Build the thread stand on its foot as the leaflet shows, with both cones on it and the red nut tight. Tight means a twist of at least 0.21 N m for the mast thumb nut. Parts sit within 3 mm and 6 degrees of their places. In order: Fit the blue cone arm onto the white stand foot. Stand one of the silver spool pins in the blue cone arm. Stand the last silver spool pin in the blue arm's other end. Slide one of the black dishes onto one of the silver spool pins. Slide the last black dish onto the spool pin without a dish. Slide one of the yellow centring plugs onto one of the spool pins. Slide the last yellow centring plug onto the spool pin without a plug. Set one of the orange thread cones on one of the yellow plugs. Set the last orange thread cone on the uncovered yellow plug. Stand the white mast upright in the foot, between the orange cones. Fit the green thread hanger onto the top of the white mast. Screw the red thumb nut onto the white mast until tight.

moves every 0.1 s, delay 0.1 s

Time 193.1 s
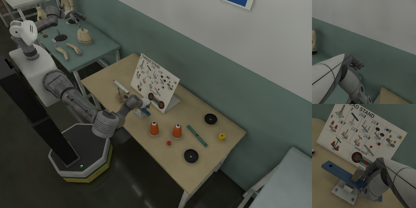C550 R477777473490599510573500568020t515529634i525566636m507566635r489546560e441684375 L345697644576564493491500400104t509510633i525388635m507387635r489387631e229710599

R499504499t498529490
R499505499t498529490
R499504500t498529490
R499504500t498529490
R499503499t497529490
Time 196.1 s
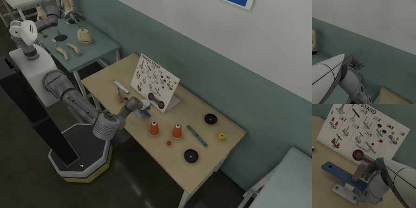C550 R477781473490599510573500568041t514521634i525579636m507579635r489543570e442689375 L345697644576564493491500400104t509510633i525388635m507387635r489387631e229710599

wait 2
Lm500501500
Li497500500m499516499r500509501
Li494500500m498543486r499540495
Li493500500m500558462r500566467
Li494500500m501546449r500556446
Lm502521461r502527452
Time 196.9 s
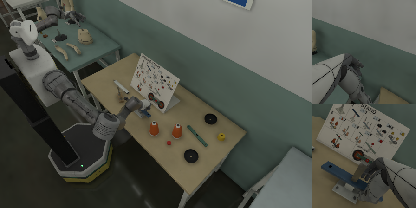C550 R477781473490599510573500568040t514522634i525579636m507579635r489543571e442689375 L345697644576564493491500400085t509510633i519388635m504432620r487430624e229710599

Li499500500r501505474
Lm500501495r501500490
Lr500500495
hold
R500497499
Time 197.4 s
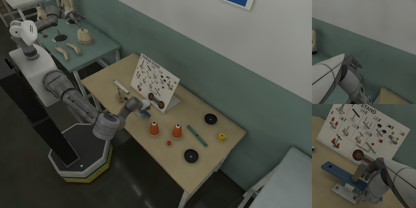C550 R477781473490599510573500568040t514522634i525579636m507579635r489543571e442689375 L345697644576564493491500400074t509510633i516388634m506453581r489457573e229710599

R501494497
R503488495
R505481493
R507474492501501500500
R507470492502502501500
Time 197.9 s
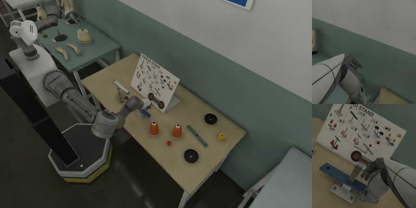C550 R478776471490599510573500568040t514522634i525578636m507579635r489543571e441683375 L345697644576564493491500400074t509510633i516388634m506453581r489457572e229710599

R507463495503503501500
R506455500505505502500
R505449503508508503500
R505444506510510504500
R506443508512512505500
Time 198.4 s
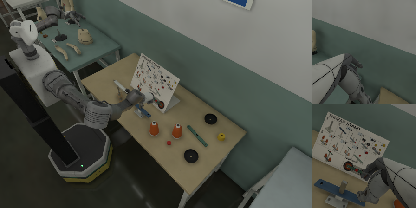C550 R482758470489598518578497563040t514522634i525578636m507579635r489543571e436662375 L345697644576564493491500400074t509510633i516388634m506453581r489457572e229710599

R507443509514514506500
R507443510515515506500
R507444510516516506500
R507445511517516506500
R507446511517516507500
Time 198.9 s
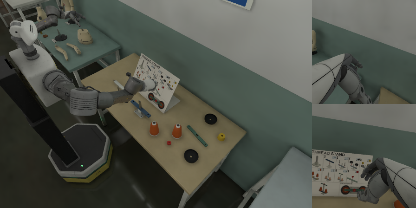C550 R486726476488589544591493540040t514522634i525578636m507579635r489543571e427644376 L345697644576564493491500400074t509510633i516388634m506453581r489457572e229710599

R507452511517517507500
R507462512517517506500
R506473511514514505500
R505485508510510504500
R503493505506506502500
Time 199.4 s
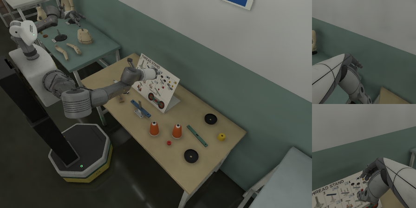C550 R490700484497568573600498506040t514523634i525578636m507579635r489543571e423644372 L345697644576564493491500400074t509510633i516388634m506453581r489457572e229710599

hold
R499499500501500500500
hold
hold
B500499500
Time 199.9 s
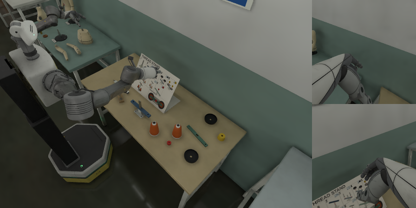C550 R491698486499564577600500501040t514523634i525578636m507579635r489543571e424645372 L345697644576564493491500400074t509510633i516388634m506453581r489457572e229710599

B499494500
B497488500
B495482500
B494476500
R500500496 B493469500
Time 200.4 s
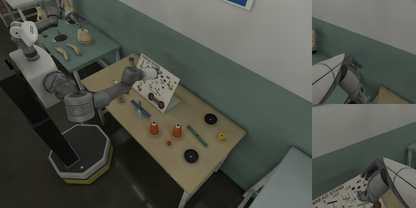C550 R494698483499564577600500501040t514523634i525578636m507579635r489543571e426645368 L347698641576564493491500400074t509510633i516388634m506453581r489457572e231710595

B492463500
B490458500
B489454500
B488449500
B487445500
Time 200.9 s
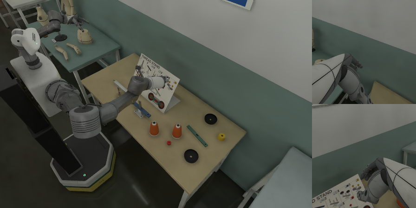C550 R504698464499564577600500501040t514523634i525578636m507579635r489543571e436645350 L357698622576564493491500400074t509510633i516388634m506453581r489457572e242710576

B486441500
B485438500
B484435500
B484432500
B484430500
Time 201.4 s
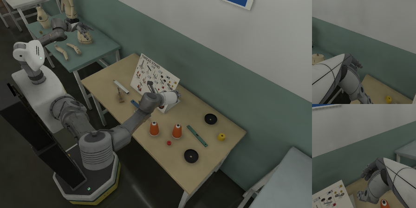C550 R520698434499564577600500501040t514523634i525578636m507579635r489543571e453645320 L374698593576564493491500400074t509510633i516388634m506453581r489457572e258710547

B483429500
B483429500
B483429500
B484430500
B484431500
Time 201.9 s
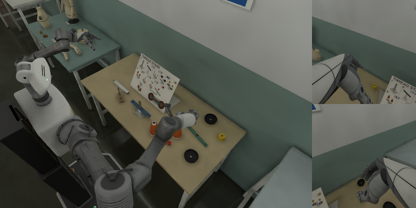C550 R540698400499564577600500501040t514523634i525578636m507579635r489543571e472645286 L393697558576564493491500400074t509510633i516388634m506453581r489457572e277710513

B484432500
B484434501
B485437501
B486440500
B487444500
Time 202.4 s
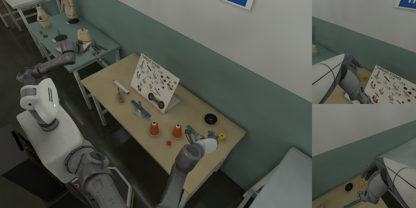C550 R557698370499564577600500501040t514523634i525578636m507579635r489543571e491645254 L410697528576564493491500400074t509510633i516388634m506453581r489457572e296710480

B488449500
B489453500
B490458500
B491463500
B492469500
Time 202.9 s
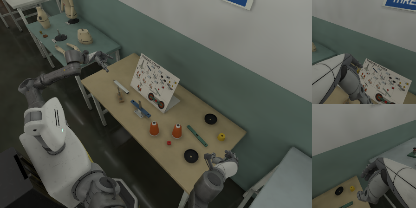C550 R573698343499564577600500501040t514523634i525578636m507579635r489543571e505645229 L426697501576564494491500400074t509510633i516388634m506453581r489457572e309710456

B494475500
B496481500
B497487500
B498494500
hold
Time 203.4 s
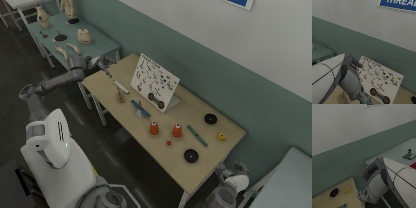C550 R579698332499564577600500501040t514523634i525578636m507579635r489543571e511646218 L432697490576564494491500400074t509510633i516388634m506453581r489457572e316710444

hold
hold
hold
hold
L501504499500498500500t501496501i500502501
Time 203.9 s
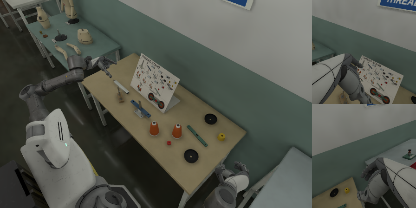C550 R579698332499564577600500501040t514523634i525578636m507579635r489543571e511645218 L432698490576564493491500400074t509510633i516388634m506453581r489457572e316710444

L501512500500496500500t501493501i500505501
L499527502500491500500t502490501i500508501
L496541504500486500500t502490500i500510500
L494551505500483500500t502491500i500510500
L493556506500481500500t502491500i500510500
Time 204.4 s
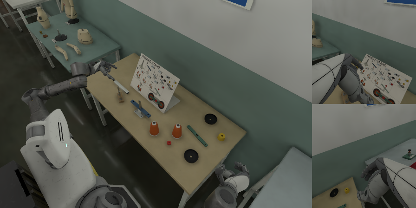C550 R579698332499564577600500501040t514523634i525578636m507579635r489543571e511645218 L432706491576564501501500400061t510501634i517395636m506453581r489457572e317718442

L492558506500480500500t502490500i500510500
L492559506500479500500t502490500i500511500e518548481
L492559506500479500500t502491500i500511500e519545479
L493559506501480500500t500496500i500506500m500500499r500499499e521543478
L493559507500480500500t501480497i502521497m500500497r500500497e524541477
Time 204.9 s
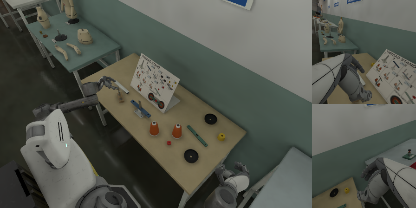C550 R579698331499564577600500501040t514522634i525578636m507579635r489543571e511645218 L427740496570564531540500409036t513485634i517414635m506453581r489457572e325743432

L493558507500480500500t500502500i500501500m501500500r500500499e526538477
L493556506500480500500t500502500m500500501r500500501e526533478
L494553506500482500500t499506501i498492501e526528481
L495539505500486500500t500501500i499497500e521519486
L496525503500491501500e514512492
